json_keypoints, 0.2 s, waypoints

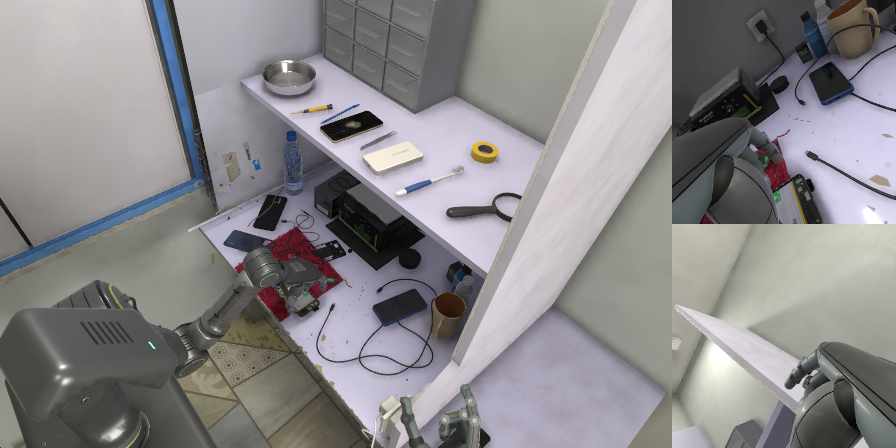R 477 -187 356, 35 82 46, 71 -55 43, 60, tips 18 3 148, 18 109 149, 8 52 88, -12 47 78, -26 47 71. L 550 289 56, 2 0 -100, -100 -3 -2, 66, tips 18 1 148, 18 -112 149, 8 -52 88, -12 -48 78, -26 -47 71. Camera 116 -314 1131, 46 52 -72, 77 -63 3
{"right": {"points": [435.7, -284.9, 300.4, 448.7, -165.1, 338.8, 505.7, -209.0, 373.4], "thumb": [17.7, 2.7, 147.9], "index": [18.1, 108.6, 149.3], "middle": [7.7, 52.2, 88.1], "ring": [-12.2, 47.5, 78.3], "little": [-25.7, 46.5, 70.6]}, "left": {"points": [546.7, 288.3, 176.1, 506.8, 287.4, 55.1, 592.4, 290.1, 57.2], "thumb": [18.1, 1.2, 147.5], "index": [18.0, -112.3, 148.8], "middle": [7.8, -52.1, 88.3], "ring": [-12.1, -48.2, 78.3], "little": [-25.7, -46.5, 71.1]}}

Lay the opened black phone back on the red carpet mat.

{"right": {"points": [435.7, -285.0, 300.3, 448.7, -165.2, 338.7, 505.8, -209.2, 373.4], "thumb": [17.8, 2.5, 147.9], "index": [18.2, 108.2, 149.3], "middle": [7.7, 52.2, 88.2], "ring": [-11.8, 47.6, 78.3], "little": [-25.2, 46.5, 70.0]}, "left": {"points": [547.1, 288.4, 218.3, 506.7, 287.4, 97.5, 592.4, 290.0, 99.2], "thumb": [17.9, 1.9, 147.5], "index": [18.1, -111.9, 149.0], "middle": [7.8, -52.1, 87.9], "little": [-25.5, -46.0, 70.7]}}
